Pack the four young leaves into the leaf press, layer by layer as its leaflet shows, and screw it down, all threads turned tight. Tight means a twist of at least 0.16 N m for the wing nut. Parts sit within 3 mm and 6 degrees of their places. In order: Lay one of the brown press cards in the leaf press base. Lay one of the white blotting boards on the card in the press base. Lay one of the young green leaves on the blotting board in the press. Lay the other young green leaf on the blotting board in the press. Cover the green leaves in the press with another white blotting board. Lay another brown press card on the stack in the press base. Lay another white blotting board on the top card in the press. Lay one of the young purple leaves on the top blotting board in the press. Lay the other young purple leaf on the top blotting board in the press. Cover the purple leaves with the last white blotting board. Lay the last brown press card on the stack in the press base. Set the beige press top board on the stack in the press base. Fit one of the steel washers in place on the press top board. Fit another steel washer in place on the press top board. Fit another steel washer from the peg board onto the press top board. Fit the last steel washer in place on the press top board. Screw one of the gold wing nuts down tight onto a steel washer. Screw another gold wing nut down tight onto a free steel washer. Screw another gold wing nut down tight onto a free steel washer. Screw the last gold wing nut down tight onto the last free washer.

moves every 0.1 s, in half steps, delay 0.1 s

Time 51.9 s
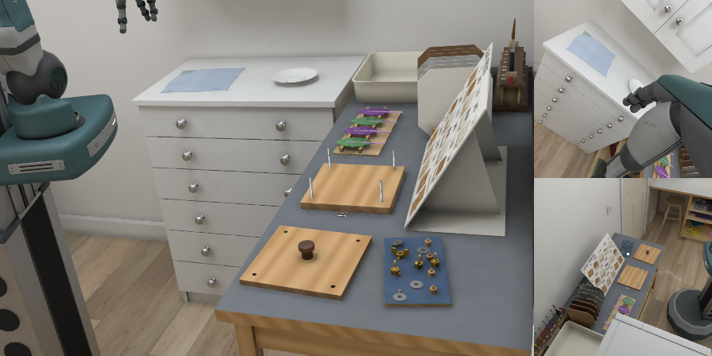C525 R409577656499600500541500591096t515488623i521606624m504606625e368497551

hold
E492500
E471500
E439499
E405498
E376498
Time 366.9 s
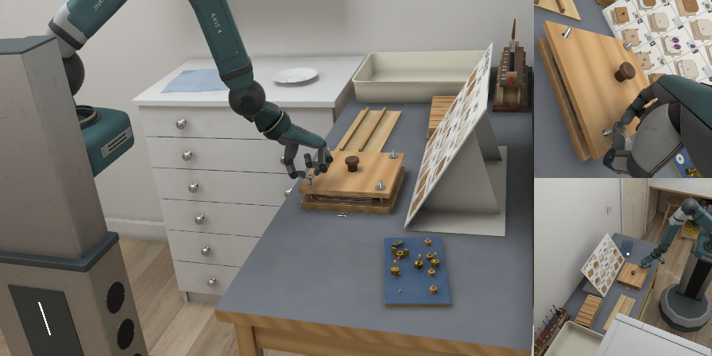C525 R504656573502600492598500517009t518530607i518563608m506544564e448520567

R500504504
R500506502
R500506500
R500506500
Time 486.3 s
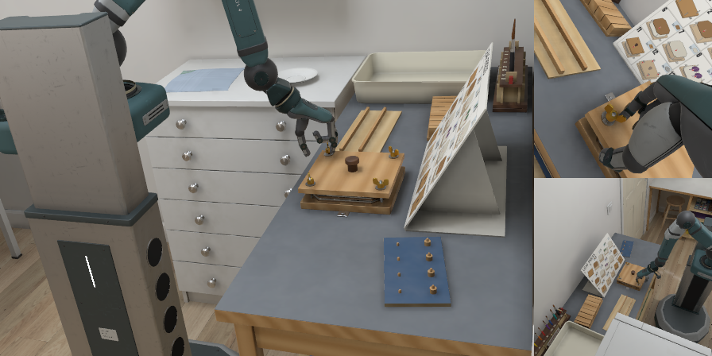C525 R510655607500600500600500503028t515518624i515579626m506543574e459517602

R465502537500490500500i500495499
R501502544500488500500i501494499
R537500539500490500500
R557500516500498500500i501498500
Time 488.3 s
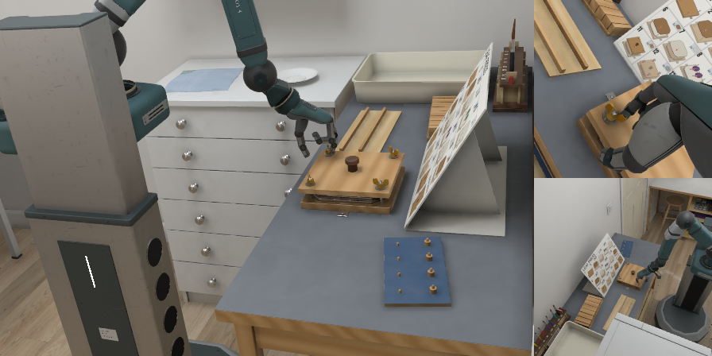C525 R510655607500600500600500504029t515518624i515580626m506543574e460517602

R469502539500490500500i500495500
R504502546500488502500i501494500
R539500537500492502500i501494500
R554500512500498500500i501497500
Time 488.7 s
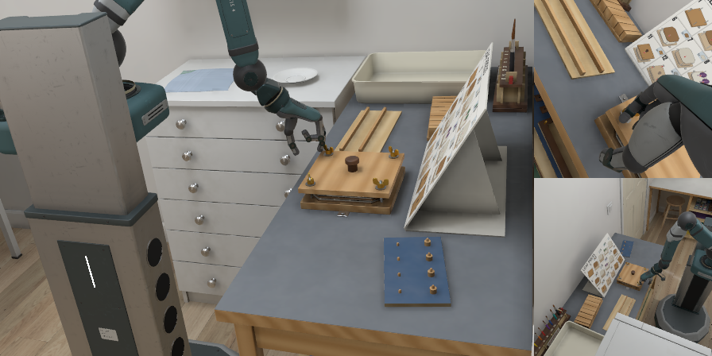C525 R506655613500600500600500510026t515518624i515574625m506543574e459516605

R547502482500506500500
R529502471500508500500i500504500
Ri499507500
R504502488i498505500
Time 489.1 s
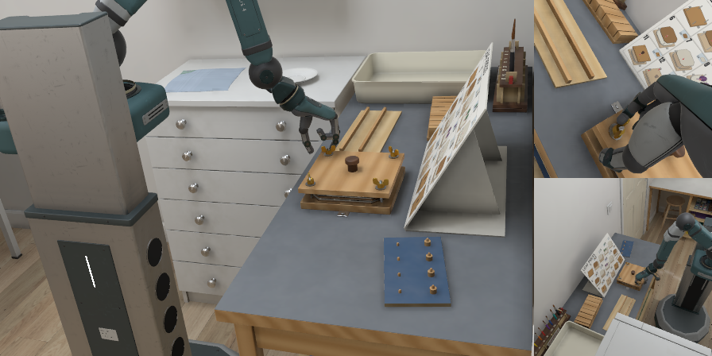C525 R514655612500600500600500507024t515518624i516571625m506543574e460518604

Ri498504500
hold
Ri499502500
R498498494
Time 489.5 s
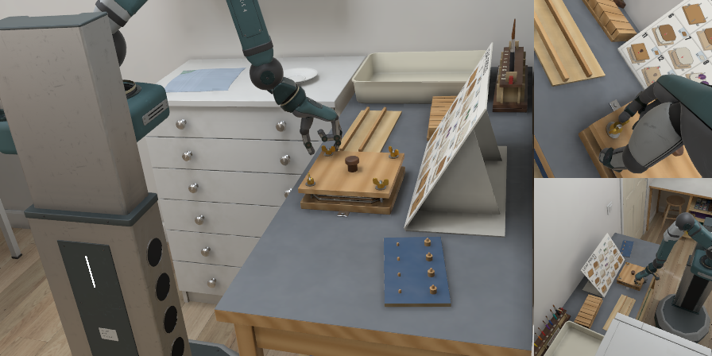C525 R514655611500600500600500507027t515518624i515576625m506543574e460518604

R496498492500502500500
R494498488
R490498486500504500500
R484498487i499499500
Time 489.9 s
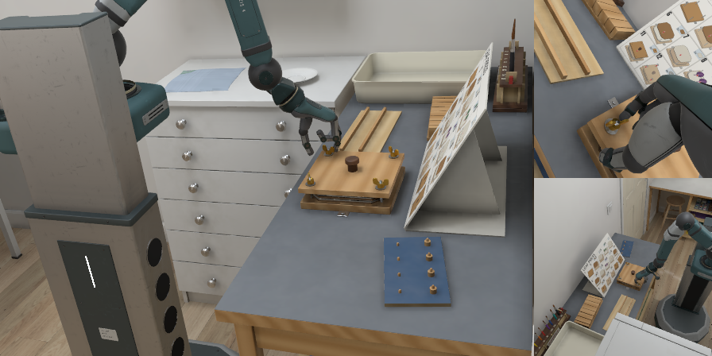C525 R513655610500600499600500506028t515518624i515578625m506543574e460518603

R478500487i500498500
R474500487500502500500i499495500
R470500487i499491500
R474500489i499486500
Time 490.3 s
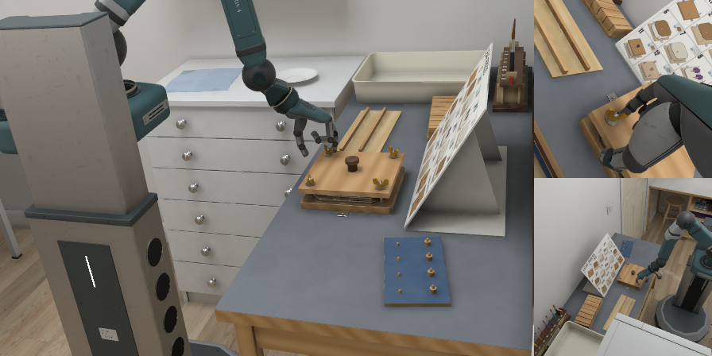C525 R510655608501600500600499505033t515518624i516588626m506543574e459517602

R480502491500502502500i499480499
Ri499475498
Ri500472498
Ri500469497
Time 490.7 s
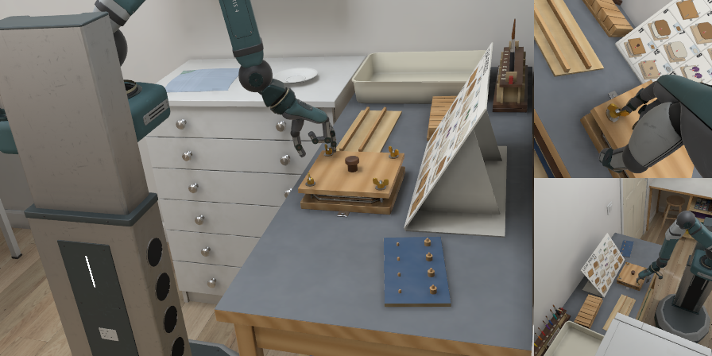C525 R509655608501600500600499505034t515518624i515591626m506543574e459517602

Ri501467496
Ri501465495
Ri502463494
Ri502462493
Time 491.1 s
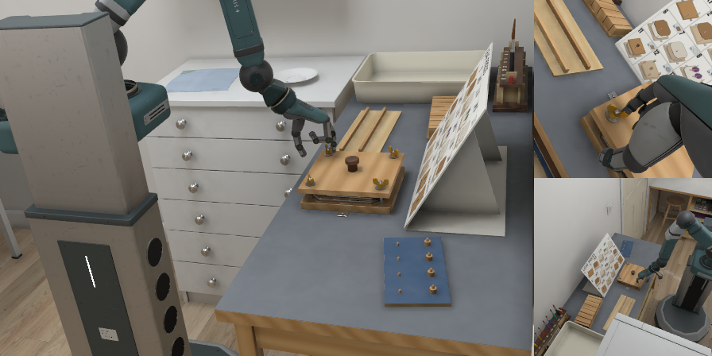C525 R509655608501600500600499505033t515518624i515588626m506543574e459517602

Ri503461492
Ri504460491
Ri504460490
Ri504459489
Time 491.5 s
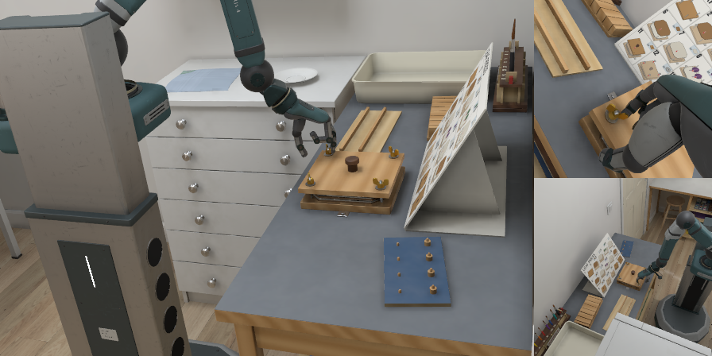C525 R510655608501600500600499505031t515518624i515584626m506543574e459517602

Ri504459489
hold
hold
hold
hold
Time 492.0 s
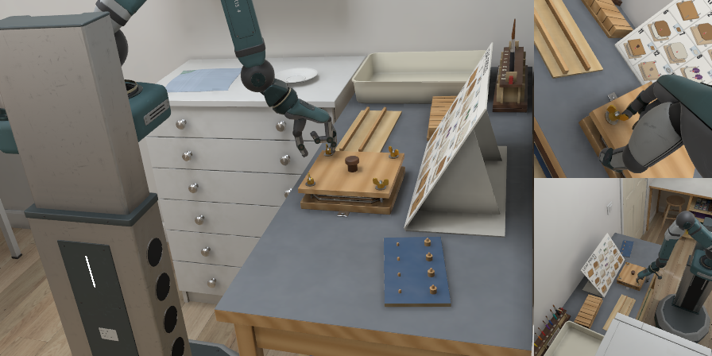C525 R510655608501600500600499505030t515518624i513583625m506543574e459517602

hold
hold
hold
hold
Ri507460489
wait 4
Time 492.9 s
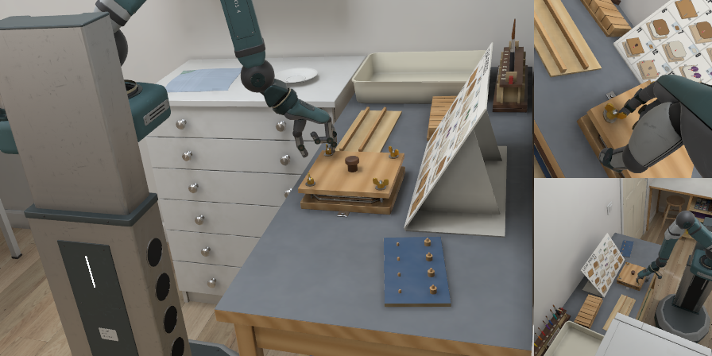C525 R510655607501600500600499504030t515518624i518583626m506543574e459517602

Ri501460489
hold
hold
hold
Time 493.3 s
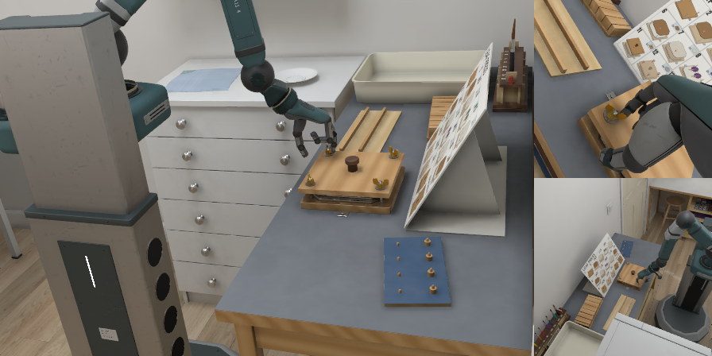C525 R510655608501600500600499504030t515518624i516583626m506543574e459517602

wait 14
R478500493
R488502494
R502502496
R510502498
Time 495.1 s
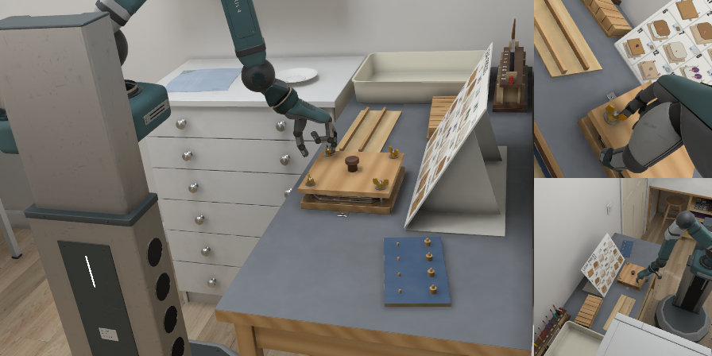C525 R511655608501600500600499504029t515518624i515580626m506543574e459517602

R512502500500500502500
R504500500
R496494500i503478492
R490474498i502482493
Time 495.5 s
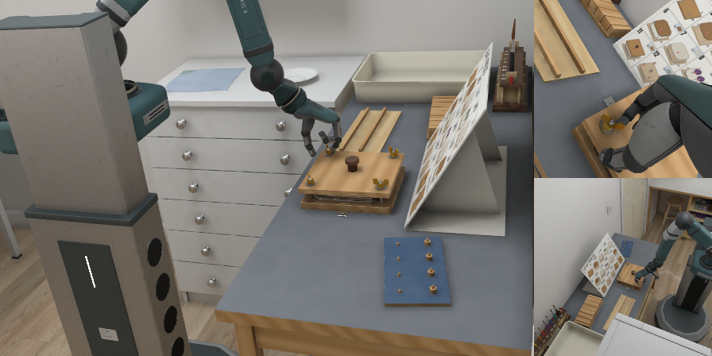C525 R515655608500600500600500504021t515518624i515565623m506543574e461518602

R486448498i502485494
R476424495i501487495
R470412495i498506502
R470410495500502500500i497521506
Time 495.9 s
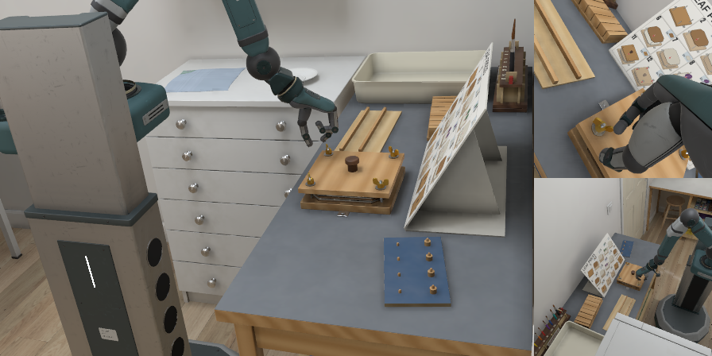C525 R513646608500600500600500504014t515518624i518550618m506543574e453511602

R470416495i498522506
R478444495i499515503
hold
hold
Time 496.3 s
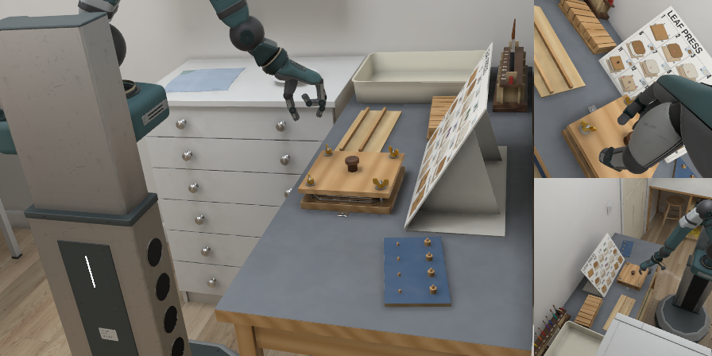C525 R507630607501600500600499503025t515518624i515573625m506544574e436500601

hold
hold
hold
hold
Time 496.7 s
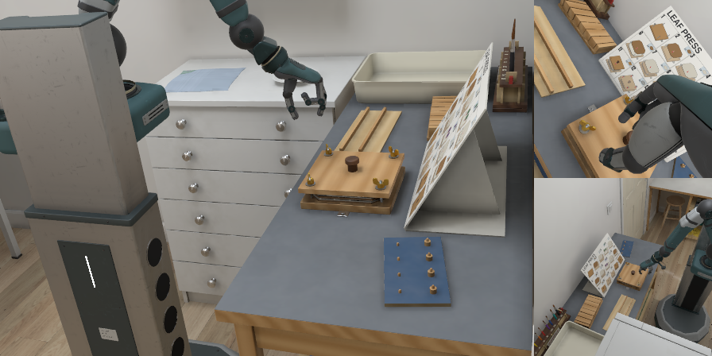C525 R507630607500600500600500503026t515518624i515575625m506544574e436500601

hold
hold
hold
hold
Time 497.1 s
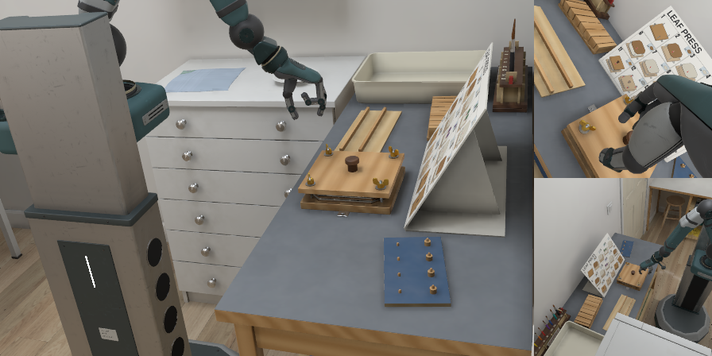C525 R507630607500600500600500504026t515518624i515575625m506544574e436500601

hold
hold
hold
hold
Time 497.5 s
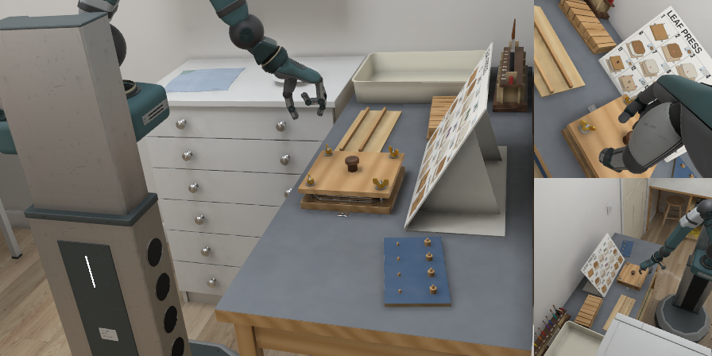C525 R507630607500600500600500504026t515518624i515575625m506544574e436500601

hold
hold
hold
hold
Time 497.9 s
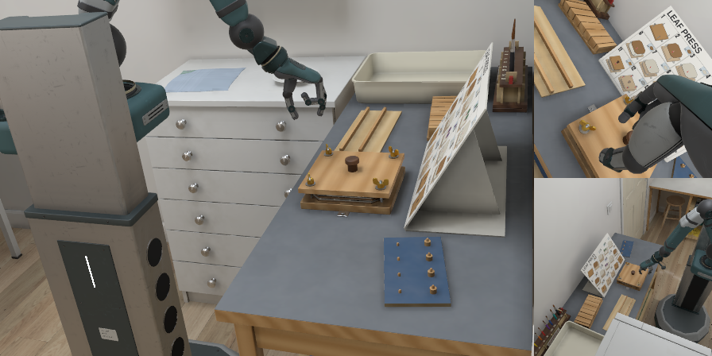C525 R507630607500600500600500504026t515518624i515575625m506544574e436500601

done
